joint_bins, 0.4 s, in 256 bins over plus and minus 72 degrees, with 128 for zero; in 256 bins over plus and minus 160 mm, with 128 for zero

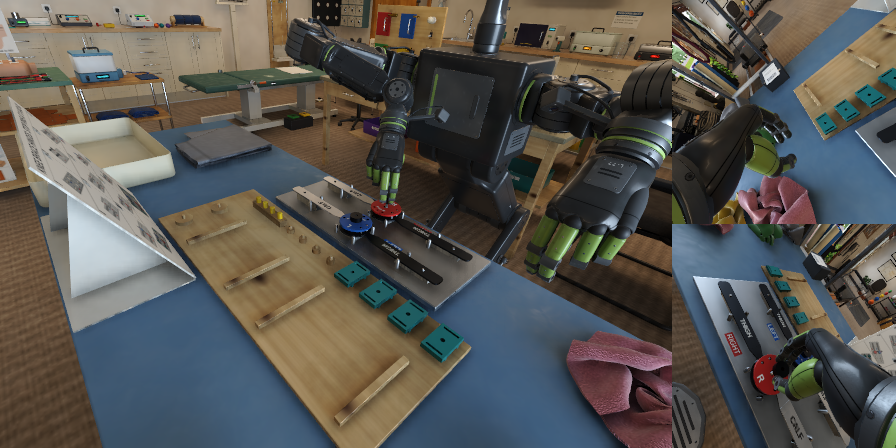R joints 106 22 -106 131 -124 65 -95, 352 26 78, 0 -1 -100, 82 58 -1, 20, tips 15 30 124, 24 64 125, 7 65 125, -10 42 56, -22 41 51. L joints 85 78 -66 107 76 -77 29, 481 392 182, 0 1 -100, -100 0 0, 25, tips 15 -27 124, 24 -67 125, 6 -67 125, -10 -40 66, -21 -39 60. Torso joints 323. Base. Camera 906 457 440, -57 -62 -55, -76 65 4

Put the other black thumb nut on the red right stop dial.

127 128 128 129 127 128 129 14 128 128 128 128 128 128 128 128 128 128 128 128 128 128 128 128 128 128 128 128 128 128 66 128 128 128 128 128 128 128 128 128 128 128 128 128 128 128 128 128 128 128
